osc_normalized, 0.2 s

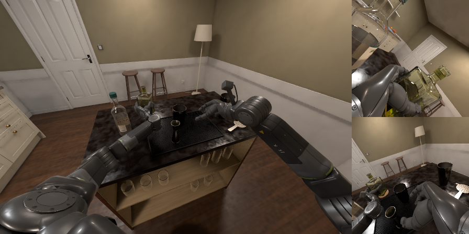R 511 128 231, -8 76 -64, 99 11 0, 40, tips 15 9 124, 15 85 125, 6 44 74, -10 40 66, -21 39 59. L 618 535 124, 91 40 -5, 40 -91 0, 82, tips 13 1 124, 20 -99 125, 3 -95 126, -14 -95 122, -29 -97 106. Camera 74 41 538, 72 34 -60, 43 -90 0

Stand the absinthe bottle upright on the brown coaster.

[0.000, 0.000, 0.000, 0.000, 0.000, 0.000, 0.16, 0.000, 0.000, 0.000, 0.000, 0.000, 0.000, 0.000, 0.000, 0.000, 0.000, 0.000, 0.000, 0.000, 0.000, 0.000, 0.001, 0.003, -0.037, -0.003, -0.001, 0.004, -0.41, 0.000, 0.000, 0.000, -0.006, 0.001, -0.001, 0.000, 0.000, 0.000, 0.000, 0.000, 0.000, 0.000, 0.000, 0.000]
